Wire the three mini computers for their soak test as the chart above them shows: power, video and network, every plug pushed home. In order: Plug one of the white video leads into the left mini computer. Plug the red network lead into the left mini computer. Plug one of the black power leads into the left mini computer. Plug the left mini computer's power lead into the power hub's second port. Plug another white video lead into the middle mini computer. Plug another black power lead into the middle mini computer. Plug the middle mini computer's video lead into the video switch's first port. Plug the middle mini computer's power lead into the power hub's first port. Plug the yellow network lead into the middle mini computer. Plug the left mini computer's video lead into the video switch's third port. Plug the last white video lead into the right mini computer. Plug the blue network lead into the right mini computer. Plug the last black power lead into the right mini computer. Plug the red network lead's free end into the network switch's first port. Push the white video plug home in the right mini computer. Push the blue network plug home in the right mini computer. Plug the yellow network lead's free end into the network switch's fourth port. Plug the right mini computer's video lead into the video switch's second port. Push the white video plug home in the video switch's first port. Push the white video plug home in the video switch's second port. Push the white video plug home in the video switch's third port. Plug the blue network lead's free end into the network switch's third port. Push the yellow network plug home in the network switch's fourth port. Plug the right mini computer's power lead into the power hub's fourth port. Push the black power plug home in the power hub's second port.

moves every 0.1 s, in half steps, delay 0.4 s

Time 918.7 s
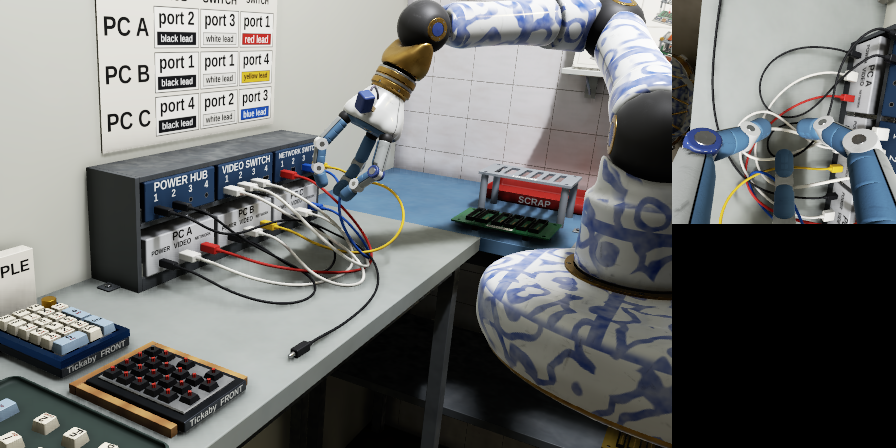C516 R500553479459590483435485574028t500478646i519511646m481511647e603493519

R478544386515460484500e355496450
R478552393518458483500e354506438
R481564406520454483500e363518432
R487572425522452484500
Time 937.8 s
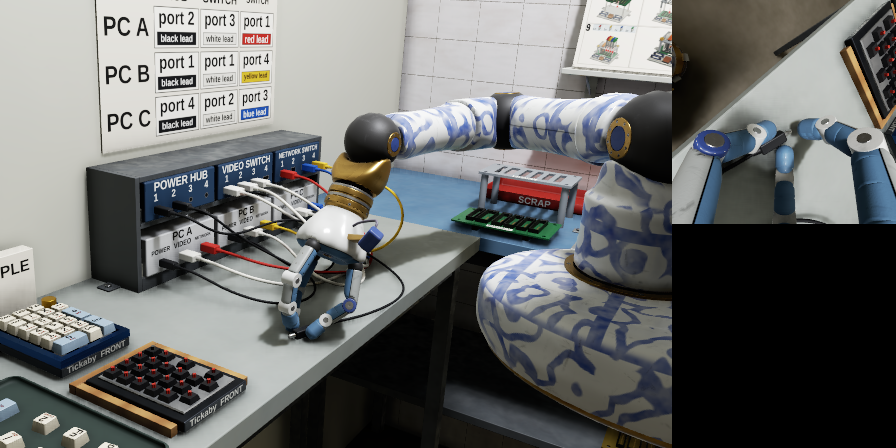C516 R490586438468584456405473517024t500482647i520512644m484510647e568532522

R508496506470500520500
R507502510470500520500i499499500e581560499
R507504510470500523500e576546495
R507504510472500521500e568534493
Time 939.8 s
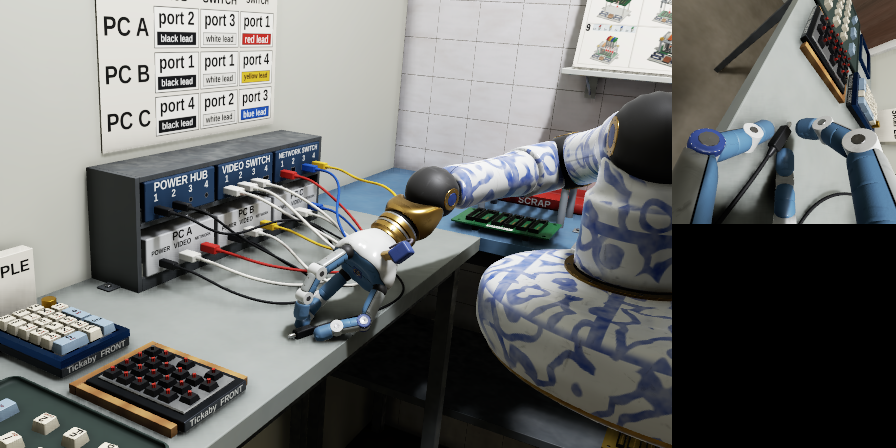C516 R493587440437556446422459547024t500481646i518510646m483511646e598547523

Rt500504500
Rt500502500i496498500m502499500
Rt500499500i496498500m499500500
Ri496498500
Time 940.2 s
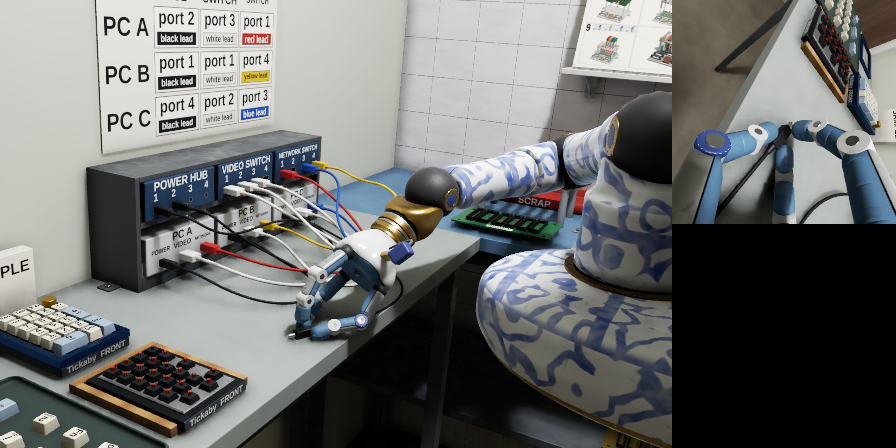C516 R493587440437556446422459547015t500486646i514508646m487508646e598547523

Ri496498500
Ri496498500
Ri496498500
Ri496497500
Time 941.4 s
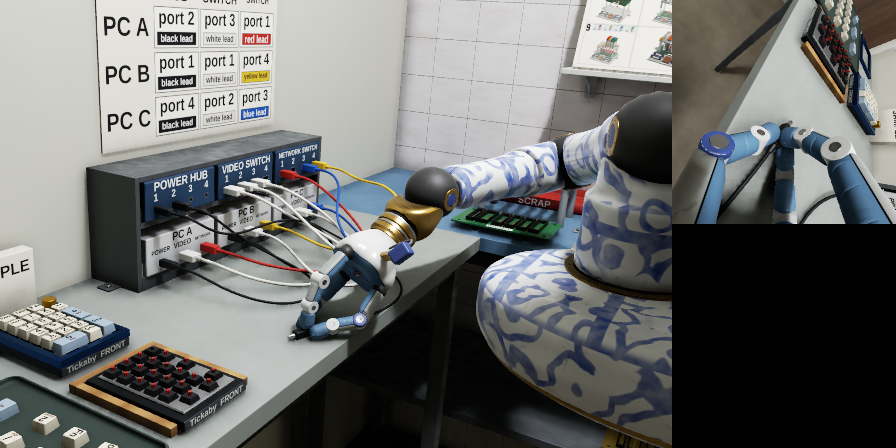C516 R493587440437556446422459547005t500487647i503502645m489508647e598547523

R500498500t500512494i489494492m514490491
R500496500e495478506
R500494500i491495494m514489491e492472507
R500490500t500508496i496498498m509491494
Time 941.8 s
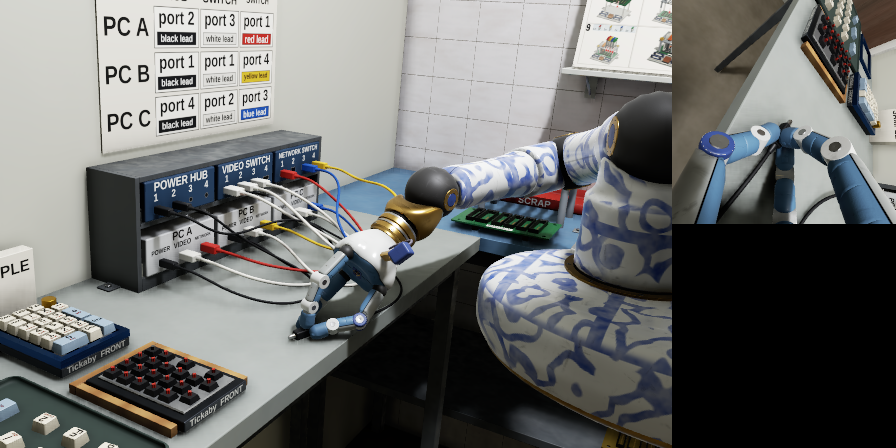C516 R493587440437556446422459547004t500487646i503502645m489508647e598547523

R500490500
R500488500
R500488500
R500492500
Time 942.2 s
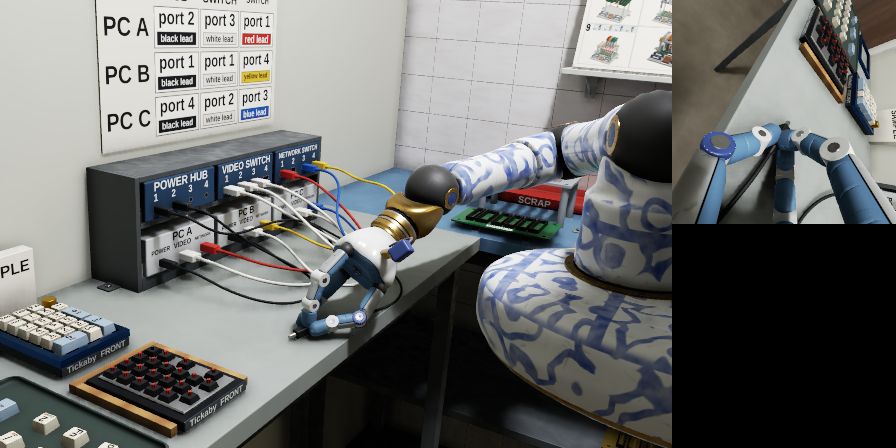C516 R493586440437556446422459547001t500488646i501501643m489508646e596542524

hold
hold
R490468507502510501500
R478438516503520502500m509490494
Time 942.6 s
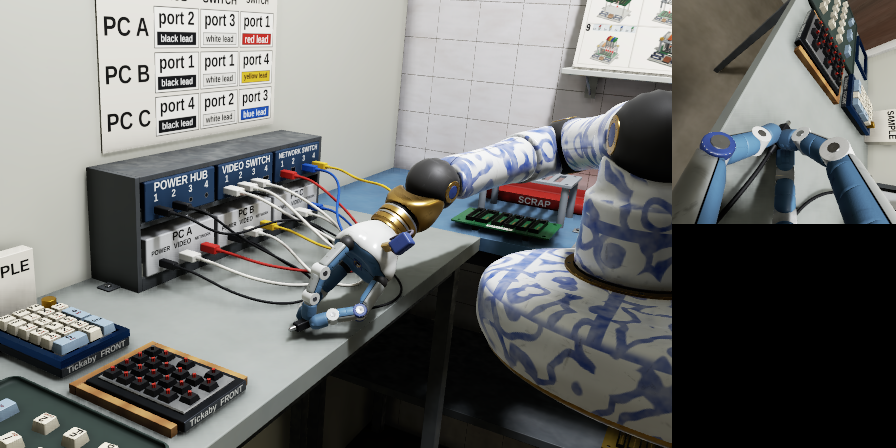C516 R493584440437556446422459547001t500488646i501501644m489508646e596541524

R460420530502530504500
R443418542502536504500t500509496i495497497m510488493
R440420553504542505500t500510495i494496496m512488491
R447426557505546504500t500512494i493496495m514487490
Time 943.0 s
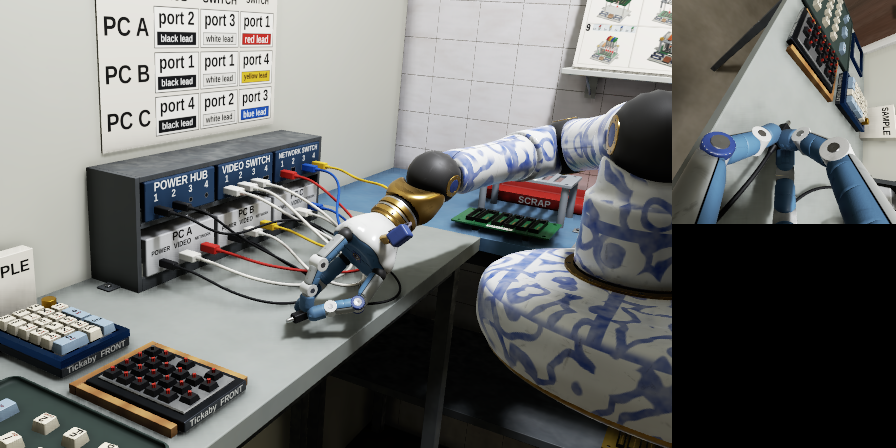C516 R491578442434556451426458552001t500488646i501501644m489508646e596541524

R456442562505550504500
R463460565506552505500i493497496
R474476568506554505500
R481488568506554505500
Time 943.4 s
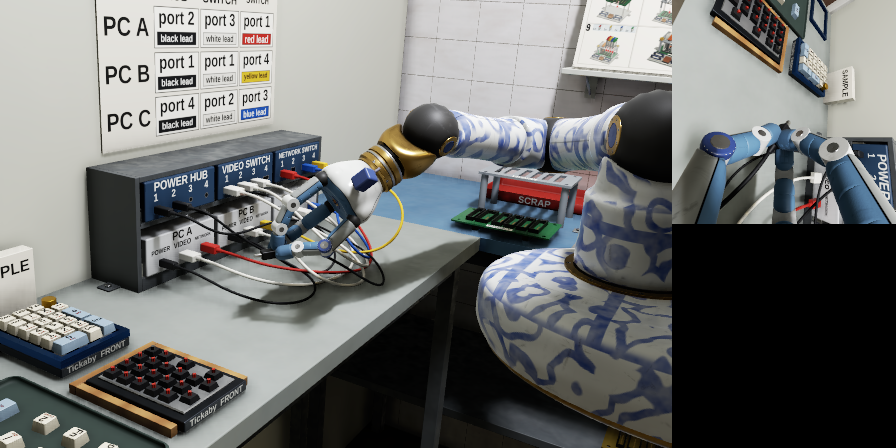C516 R481563451423555469441455567001t500488646i501500643m489507646e590541524

R481502568508552503500e455484496
R477512568507552500500e447460497
R462516567507552500500e430468487
R449518561507550500500e417488477
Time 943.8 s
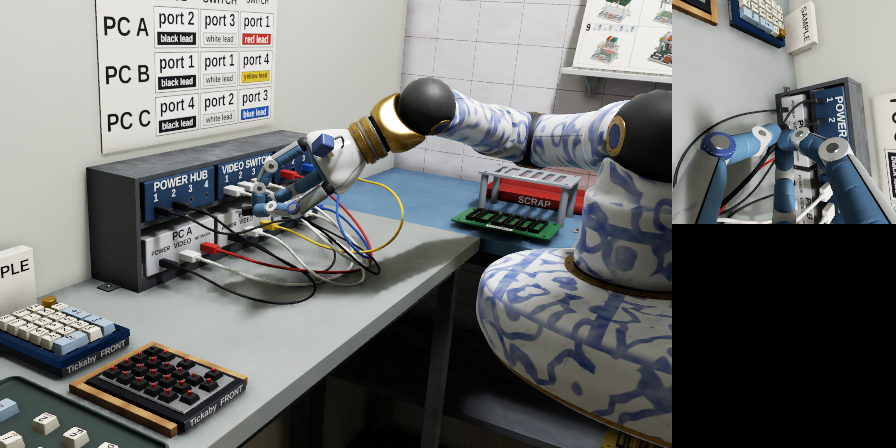C516 R473555468416554505474451583001t500488646i500500643m489507646e579540524

R447520550507542500500i494497496m513486490e424492478
R455516536506530499500e438486479
R473508520e467486487
R490504507e488490496
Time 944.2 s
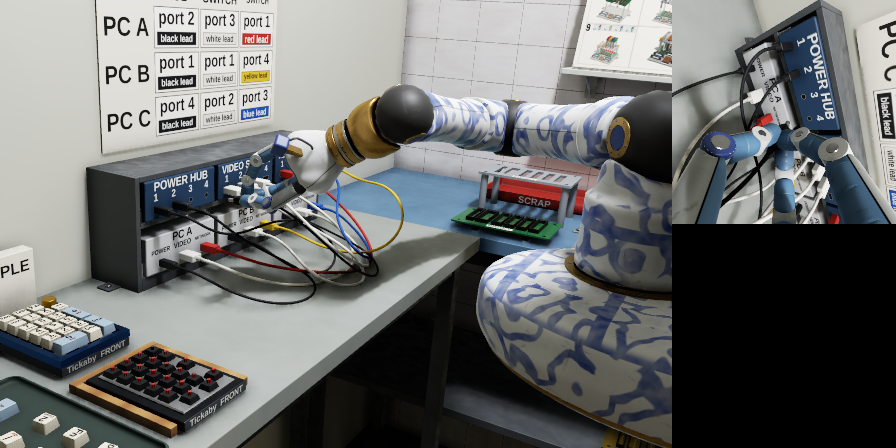C516 R466558482423552536504448585001t500488646i500500643m489507646e566535521

Rt500511494i497499498m511488492
Rt500509495i500501500m509489493
hold
R499500504500498503500m510489493
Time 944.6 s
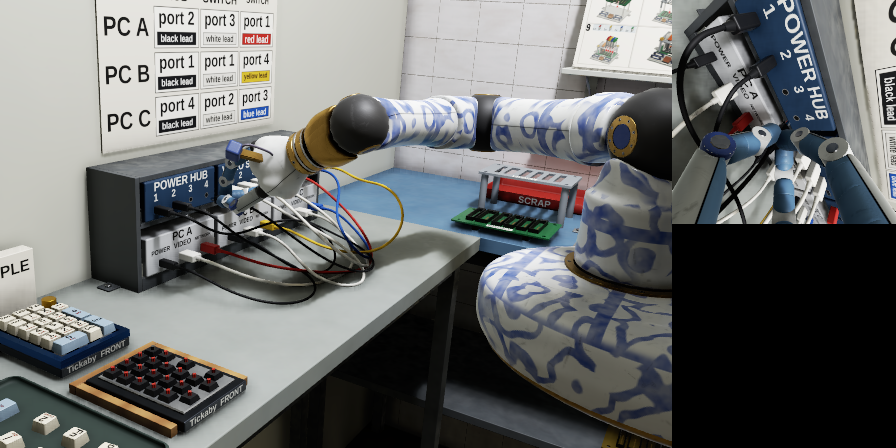C516 R460560488429552547515446583001t500488646i500500643m489506646e559533519

R498500509502498507500i499500500
R500500510502498507500
R497502508502496504500
R495502506502496504500t500510495i498499499m510488492
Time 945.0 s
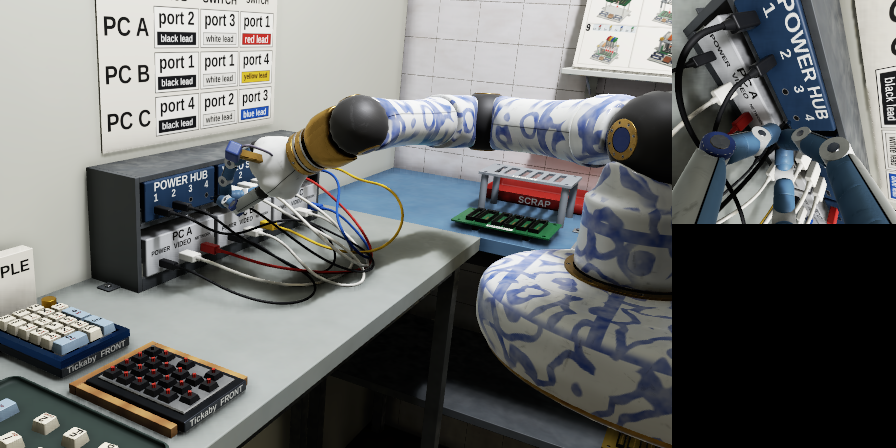C516 R460560488428551547515446583002t500488646i501501644m489507646e559533519

R495500506m511488492
hold
Rt499511494
hold
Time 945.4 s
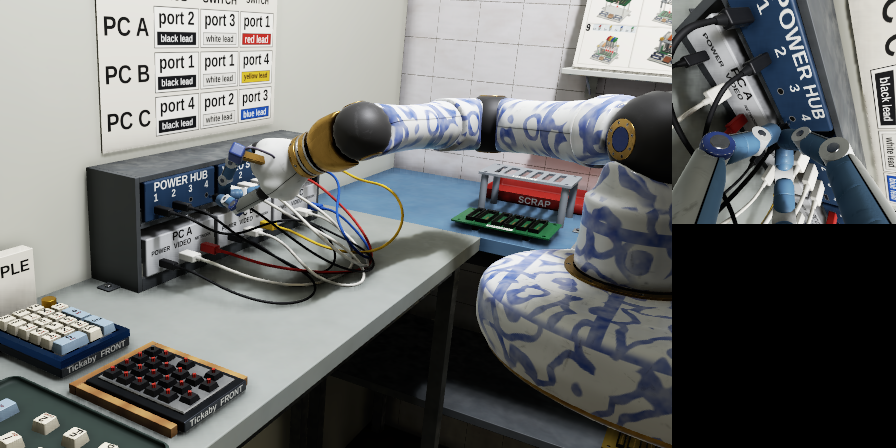C516 R459560490425547546516445582002t500488646i501501644m489507646e562533520

hold
R500498500
R498498499
R497498500
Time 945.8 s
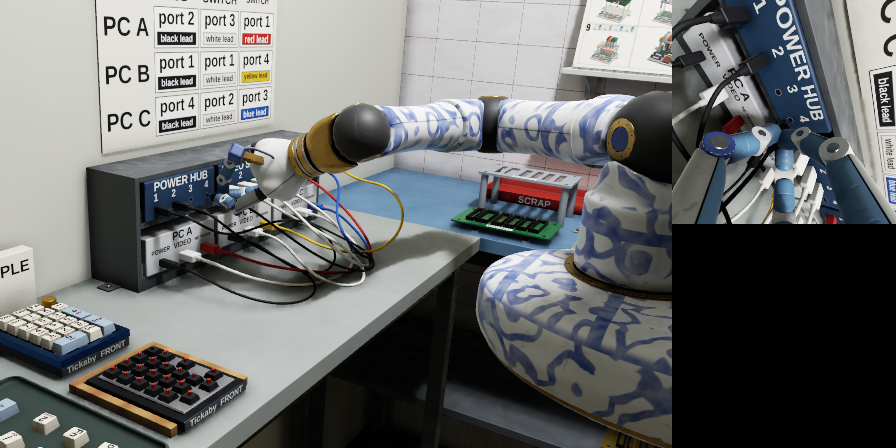C516 R459560490425547546516445582002t500488646i501501644m489507646e562533520

hold
R496498502i499500500m511487492
R495500504
R495500504
R494500505t499511494i497499499m512487491
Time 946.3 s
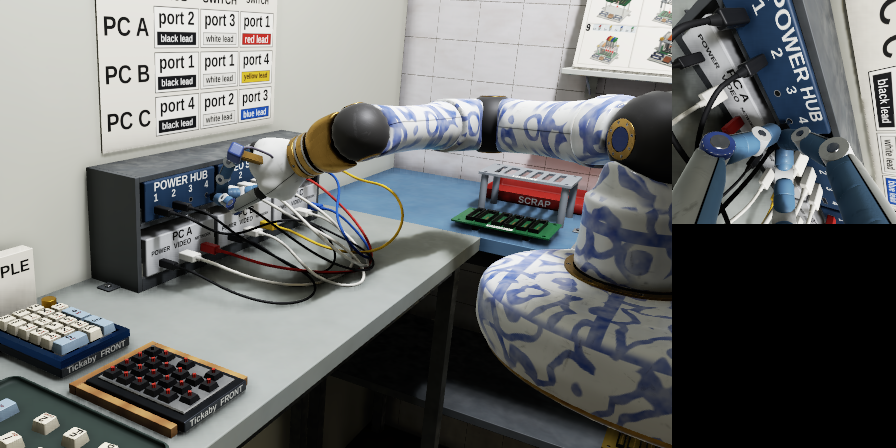C516 R458559490425547546516445582001t500488646i501501644m489507646e562533520

Rt499512494i496498498m513486490
Rt499512494
Rt499512494
Rt499512494
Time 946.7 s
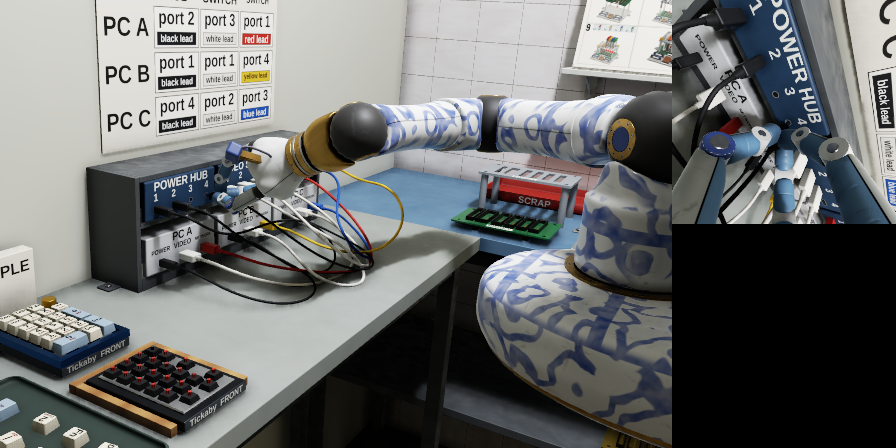C516 R458559490425547546516445582001t500488646i501501644m489507646e561533520

hold
R495502504
hold
R492502504
R491504506
hold
R492504507t499513493i498499499
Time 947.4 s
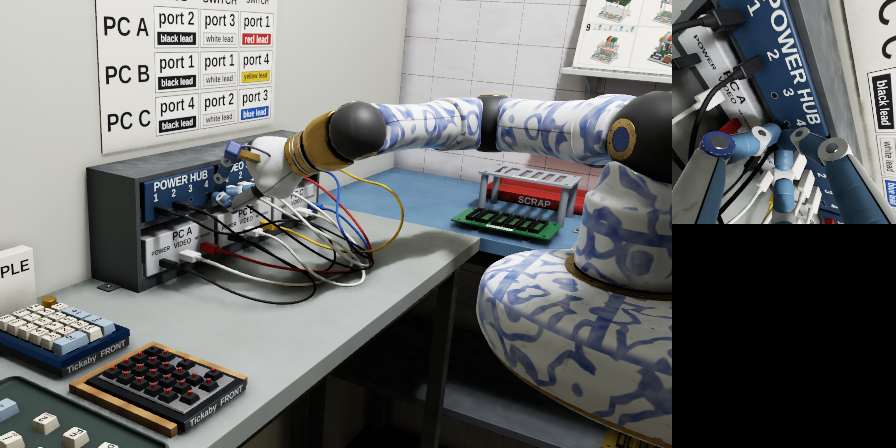C516 R457559491425547546516445582001t500488646i500500644m488506646e561533520

hold
hold
R495502504t499510495m511490493
R498500503t500503499i499500500m504496498
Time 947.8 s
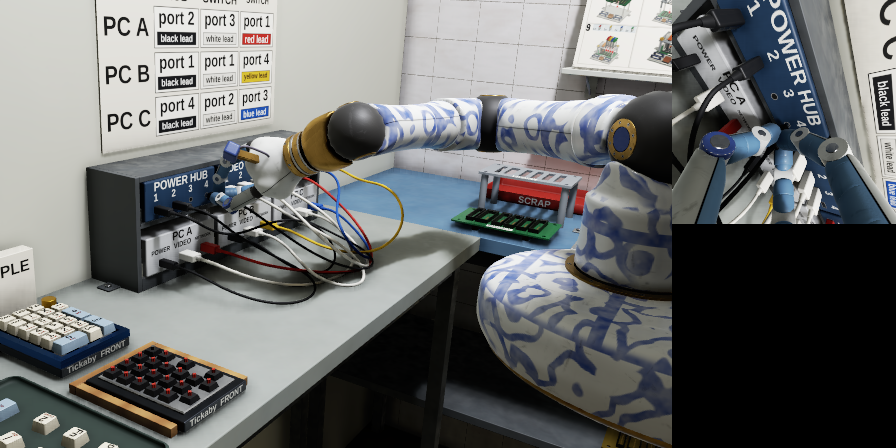C516 R457559491425547546516445582001t500488646i500500644m488506646e561533520

R498500503t500499500i501500500m499500500
Rt500499500i501501500m499500500
Rt500498500i502501500m498501500
R500502500t500498499i503502500
R509502494498502499500t500494500i508504501m495503500
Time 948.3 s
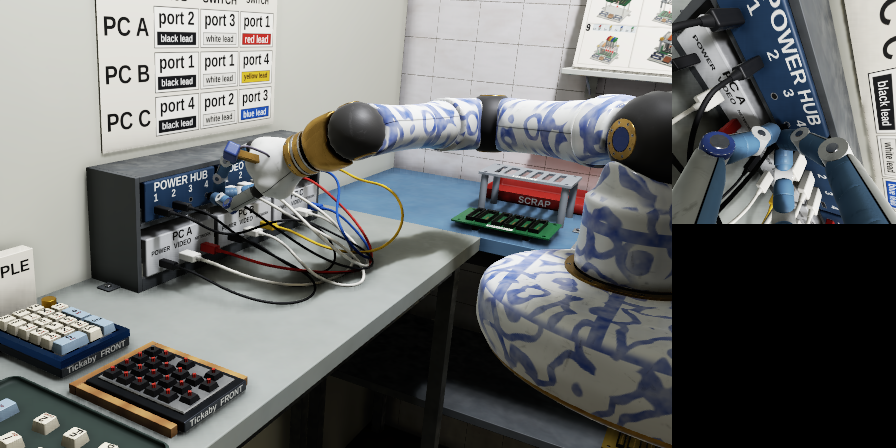C516 R457559491425547546516445582002t500487646i501500644m488506647e561533520

R514504491500506497500t500493500i513507502m495503500
R516508489501506496500t500496501i512507503m497502500
R512510491501506496500i509506502m500501500
R508506496t500501500
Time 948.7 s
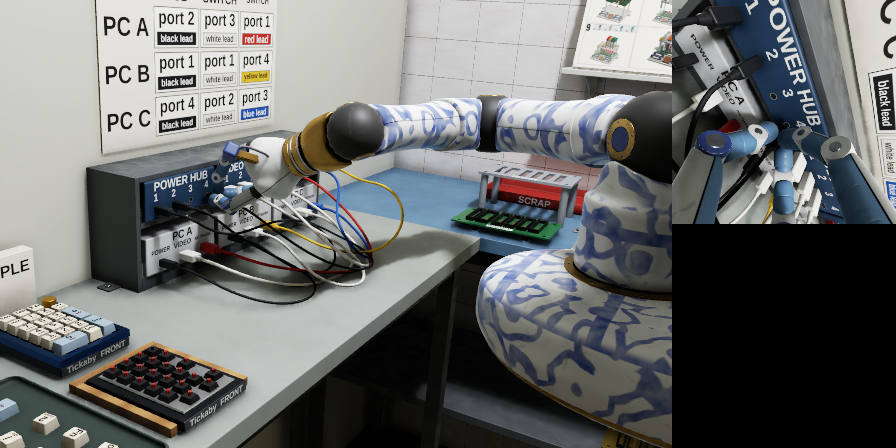C516 R458560491425547546516445582009t500484646i504502643m485508647e561533520

hold
hold
R500500500
hold
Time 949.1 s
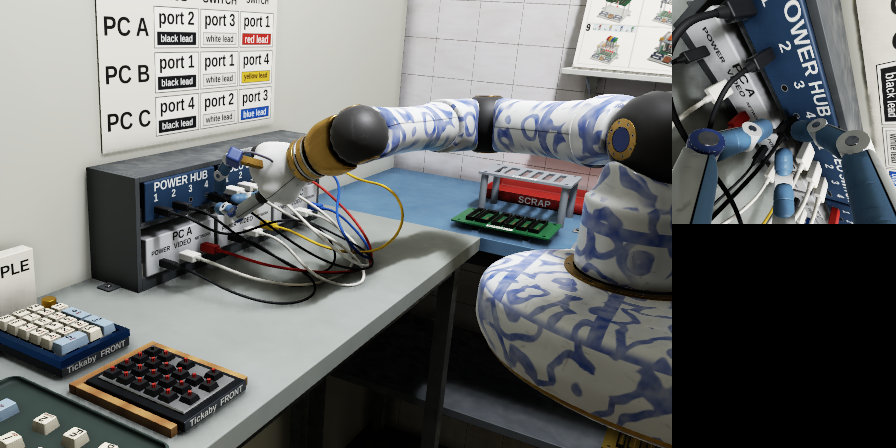C516 R460561489428549549518445581023t500480647i515509646m483510647e559533519

R499506502
R498512503t500503500i499499500m502498500
Rt500505500i497498500m504497500
Rt500505500m504497500
R500500500t500505500i496498500m505498500
Rt500505500i498499500m505498500
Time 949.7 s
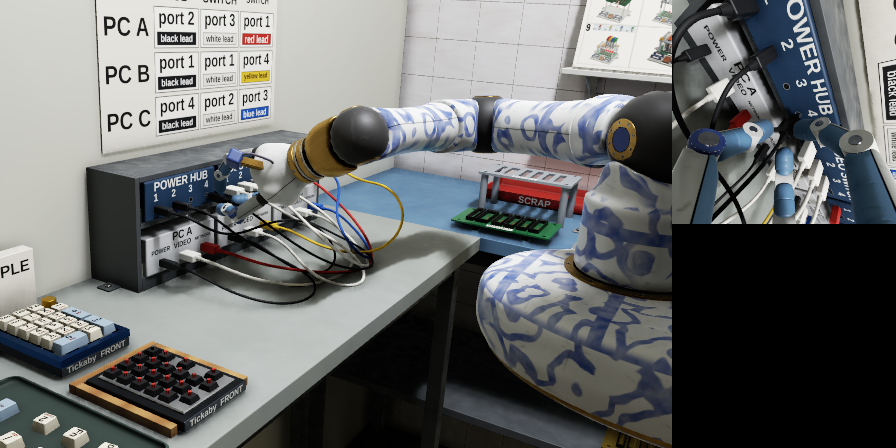C516 R460562489428549549518445581023t500480647i516510646m483510647e559534519

Rt500505500i501500500m505498500
Rt500505500m505497500
Rt500505500m503498500
Rt500501500i499500500m502499499
